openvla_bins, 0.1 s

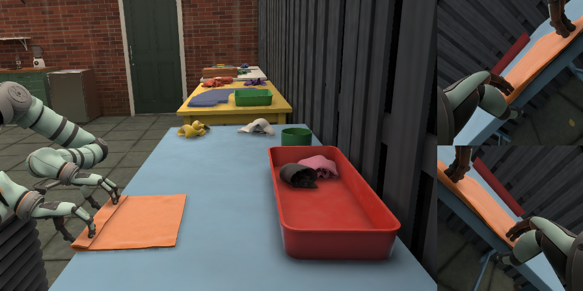R -315 209 805, 45 86 23, 89 -42 -17, 37, tips 13 15 104, 18 64 105, 4 64 105. L -308 161 961, 45 86 24, -89 42 17, 37, tips 12 -15 104, 18 -64 105, 3 -64 105. Base. Camera 425, -4 -96 -29

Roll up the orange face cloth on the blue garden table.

126 129 128 126 131 118 111 128 128 128 128 128 128 128 128 128 126 128 129 129 131 119 112 128 128 128 128 128 128 128 128 128 128 128 128
